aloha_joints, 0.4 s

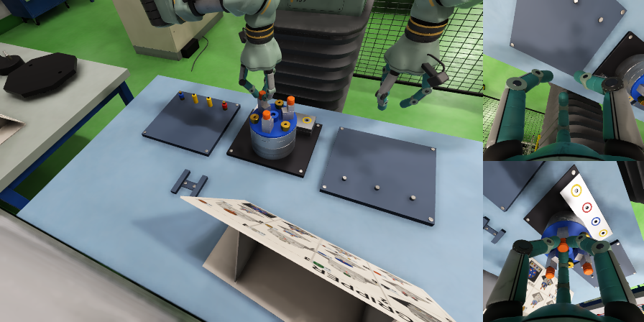R joints 89 20 -79 109 -132 125 115, 432 -42 160, 0 0 -100, -34 94 0, 12, tips 0 -14 145, 11 7 144, -12 7 145. L joints 94 57 -80 127 -123 123 -4, 386 260 177, 0 0 -100, 85 -53 0, 39, tips 0 28 147, 24 -14 147, -24 -14 147. Torso joints 386. Base. Camera 937 171 590, -52 -32 -79, -41 91 -10
[1.633, 0.996, -1.401, 2.208, -2.155, 2.144, -0.073, 0.28, 0.000, 0.028, 0.147, 0.024, -0.014, 0.147, -0.024, -0.014, 0.147, 1.551, 0.354, -1.380, 1.905, -2.298, 2.180, 2.014, 0.08, 0.000, -0.014, 0.145, 0.011, 0.007, 0.144, -0.012, 0.007, 0.145, 0.386, 0.000, 0.000, 0.000]

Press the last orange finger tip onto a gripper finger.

[1.635, 0.998, -1.399, 2.213, -2.154, 2.146, -0.070, 0.28, 0.000, 0.028, 0.147, 0.024, -0.013, 0.146, -0.024, -0.014, 0.147, 1.565, 0.351, -1.375, 1.902, -2.287, 2.190, 2.013, 0.08, 0.000, 0.007, 0.132, -0.014, -0.008, 0.125, 0.014, -0.008, 0.125, 0.386, 0.000, 0.000, 0.000]
